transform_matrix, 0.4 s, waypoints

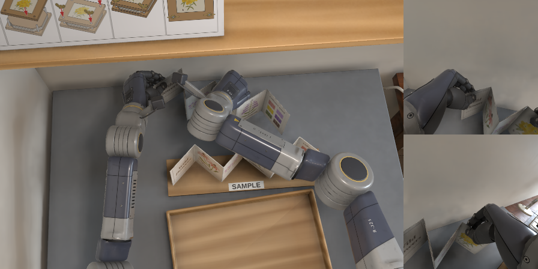R 686 -22 129, 31 9 -95, 56 -82 11, 0, tips 16 42 124, 21 53 126, 4 51 124, -12 49 121, -27 49 109. L 734 119 128, 34 -63 -70, -93 -33 -15, 0, tips 15 -42 124, 21 -53 125, 4 -51 125, -12 -49 121, -28 -50 109. Base. Camera 180 133 1229, 34 -7 -94, -20 -98 0
right matrix: 0.764 0.565 0.313 0.686 0.570 -0.818 0.085 -0.022 0.304 0.113 -0.946 0.129; gripper: 0.000; thumb: 0.016 0.042 0.124; index: 0.021 0.053 0.126; middle: 0.004 0.051 0.124; ring: -0.012 0.049 0.121; little: -0.027 0.049 0.109
left matrix: 0.137 -0.930 0.341 0.734 -0.704 -0.334 -0.626 0.119 0.696 -0.154 -0.701 0.128; gripper: 0.000; thumb: 0.015 -0.042 0.124; index: 0.021 -0.053 0.125; middle: 0.004 -0.051 0.125; ring: -0.012 -0.049 0.121; little: -0.028 -0.050 0.109
base: 0.000 0.000 0.000

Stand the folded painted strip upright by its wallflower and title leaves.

right matrix: 0.757 0.562 0.334 0.686 0.583 -0.811 0.045 -0.022 0.296 0.161 -0.941 0.128; thumb: 0.017 0.075 0.105; index: 0.019 0.027 0.111; middle: 0.005 0.044 0.120; ring: -0.012 0.045 0.119
left matrix: 0.167 -0.888 0.428 0.724 -0.702 -0.412 -0.581 0.145 0.692 -0.204 -0.692 0.127; thumb: 0.016 -0.076 0.104; index: 0.019 -0.030 0.112; middle: 0.005 -0.043 0.120; ring: -0.012 -0.047 0.120
